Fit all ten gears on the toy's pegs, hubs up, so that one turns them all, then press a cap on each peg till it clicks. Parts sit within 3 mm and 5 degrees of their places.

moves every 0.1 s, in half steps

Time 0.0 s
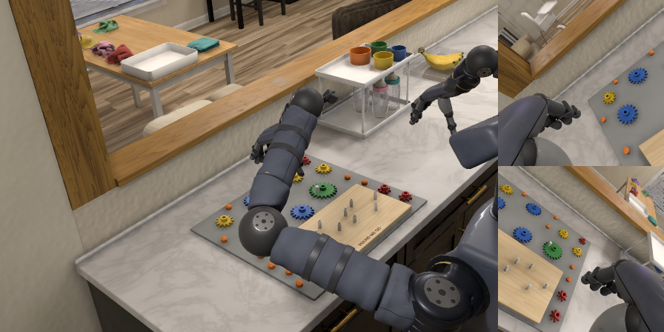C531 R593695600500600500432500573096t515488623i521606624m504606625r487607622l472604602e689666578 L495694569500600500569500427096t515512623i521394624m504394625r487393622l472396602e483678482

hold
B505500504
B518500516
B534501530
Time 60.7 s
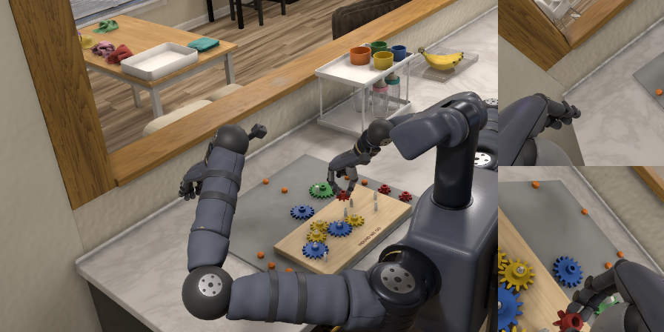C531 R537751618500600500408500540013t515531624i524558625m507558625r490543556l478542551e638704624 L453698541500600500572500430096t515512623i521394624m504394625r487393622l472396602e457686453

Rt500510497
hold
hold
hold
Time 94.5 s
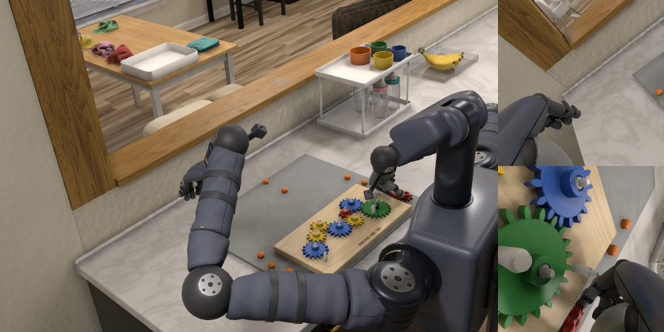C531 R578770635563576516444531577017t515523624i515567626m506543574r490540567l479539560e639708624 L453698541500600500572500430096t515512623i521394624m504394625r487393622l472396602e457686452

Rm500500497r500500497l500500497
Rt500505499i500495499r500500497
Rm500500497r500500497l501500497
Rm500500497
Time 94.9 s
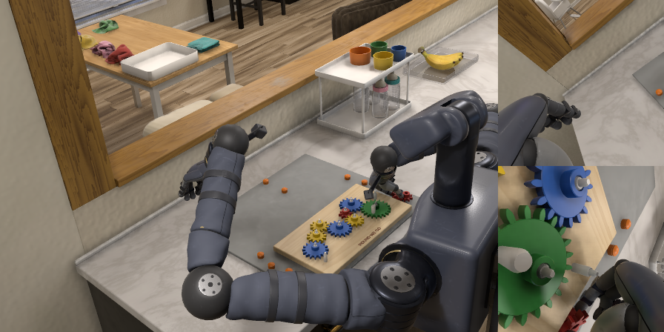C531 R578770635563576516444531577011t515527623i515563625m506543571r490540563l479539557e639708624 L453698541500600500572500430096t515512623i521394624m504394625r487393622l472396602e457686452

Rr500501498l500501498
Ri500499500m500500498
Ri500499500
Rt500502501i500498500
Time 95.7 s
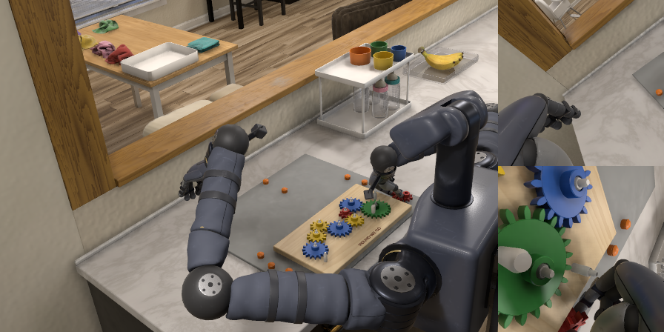C531 R578769635563576516444531577008t514529624i515561625m506543568r490541561l479540555e639708624 L453698541500600500572500430096t515512623i521394624m504394625r487393622l472396602e457686452

R498490502t501503499i500497499
R500488502t501503499i501497499
R500484502
R500480502i500498500
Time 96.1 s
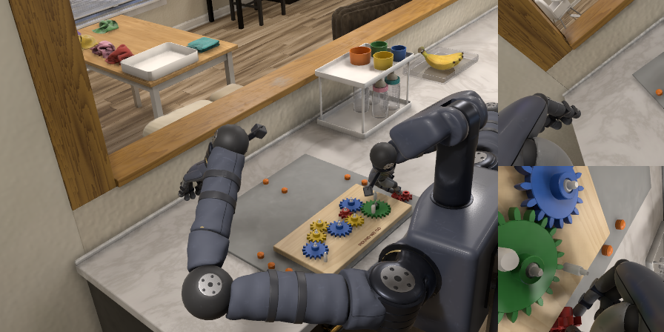C531 R577767636563576516444531577003t515533623i516558624m506543568r490541561l479540555e639707624 L453698541500600500572500430096t515512623i521394624m504394625r487393622l472396602e457686452

R500476502
R500474500
R500476500t499501501i500499501m500500506r500499505l500499505
R500484500i500498501
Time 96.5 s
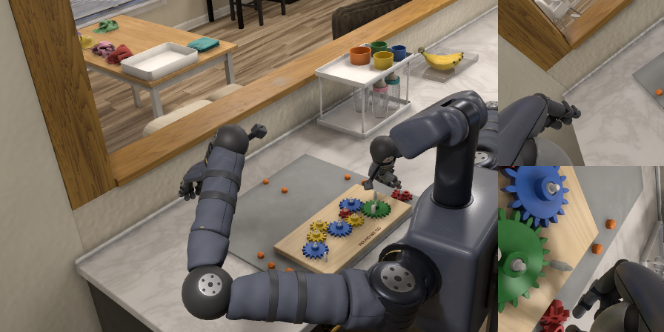C531 R577762636563576516444531577002t516533623i516557625m506543569r490540562l479540556e640706623 L453698541500600500572500430096t515512623i521394624m504394625r487393622l472396602e457686452

R500492500t499502501i500497501
Rt500503501i501495500
Rt500504500i501495499m500500501
Rt500505500
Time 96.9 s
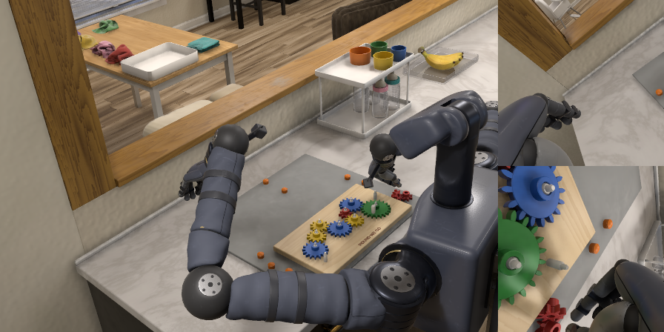C531 R577761636563576516444531577000t515536624i517552625m506543574r490540566l478539560e640706623 L453698541500600500572500430096t515512623i521394624m504394625r487393622l472396602e457686452

Rt500505500i500498500
Rt500504500
Rt500499501i499506502m500500503
Rt500483503i500522504m499500518
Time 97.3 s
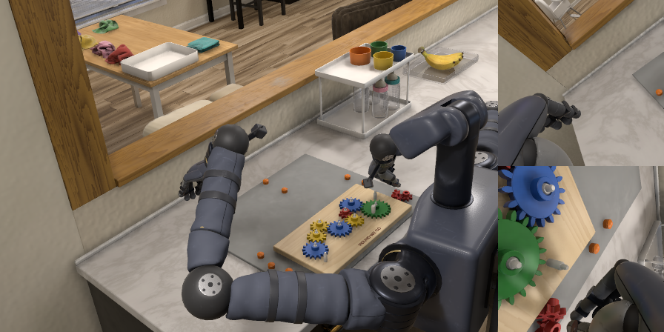C531 R577761636563576516444531577000t515539625i516553626m506543575r490540566l478539560e640706623 L453698541500600500572500430096t515512623i521394624m504394625r487393622l472396602e457686452

Rt500466502i502538502m498526542
Rt501458498i504542498m500550544
Rt501469496i505526497m501558528
Rt500480496i505515497m502539508
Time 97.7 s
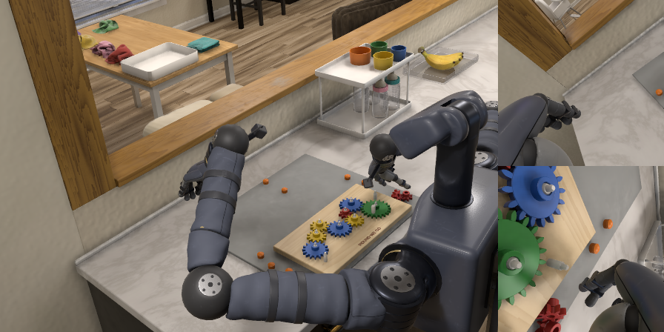C531 R577761636563576516444531577081t515498625i520598627m505589625r490540566l478539560e640706623 L453698541500600500572500430096t515512623i521394624m504394625r487393622l472396602e457686452

Ri504508498m501518500
hold
Rt500506501i501498500m500497500
R504498501501504504500t500515501i500488501m500488500
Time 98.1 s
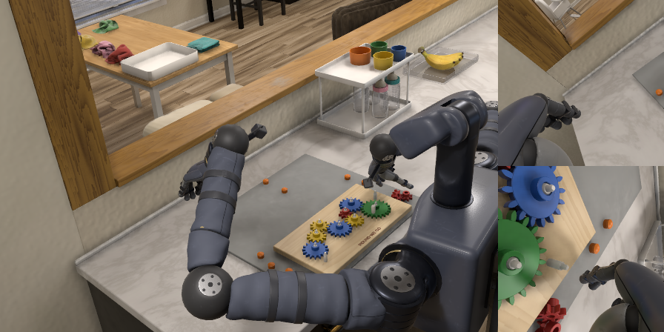C531 R577761636563576516444531577096t515490624i524604625m506605625r490540566l478539560e640706623 L453698541500600500572500430096t515512623i521394624m504394625r487393622l472396602e457686452

R508498501501508508500t500514501i500486501
R512498500502514514500t500511500i500489500m500489500
R512498500502518518500t500511500i500490500m500488500
R510498503503520520500t500512500i500490500m500488500
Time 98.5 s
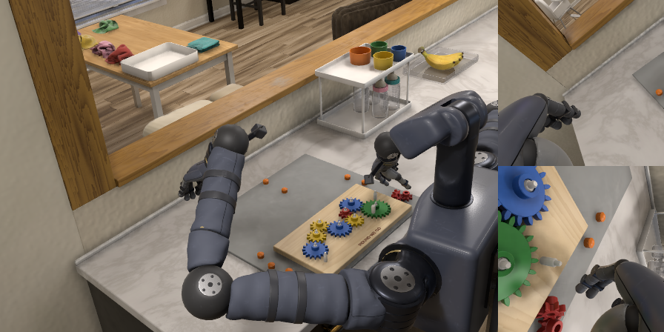C531 R579760636557581511449525582066t515507625i524587626m506589626r490540566l478539560e644705621 L453698541500600500572500430096t515512623i521394624m504394625r487393622l472396602e457686452

R508498503503520520500t500511500i500489500m500488500
R508498503503520520500t500510500i500489500m500488500
R510498501503520520500t500500499i500499500m500499500
R510500501502520518500t500505499i500497499m500497499r500501498l501500498
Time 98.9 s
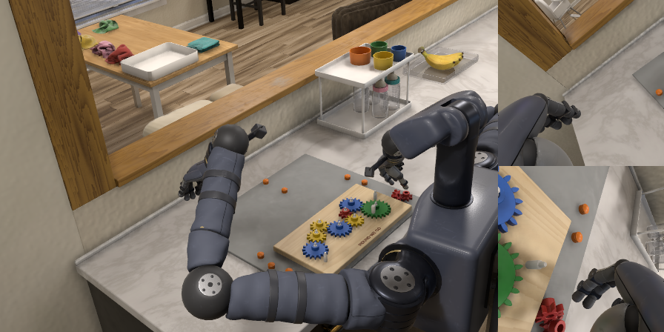C531 R581760636546589505458516590042t515519625i524575626m506576626r490540566l478539560e649703618 L453698541500600500572500430096t515512623i521394624m504394625r487393622l472396602e457686452

R510500501502520518500t500503500i500496500m500495500r499500500l501500500
R510500501503520520500i500495500m500495500
R510502501503520520500t500499500i500499500m500499500r500500501l500500501
R510502501503520520500t500505499i500497499m500498499r500500499l500500499
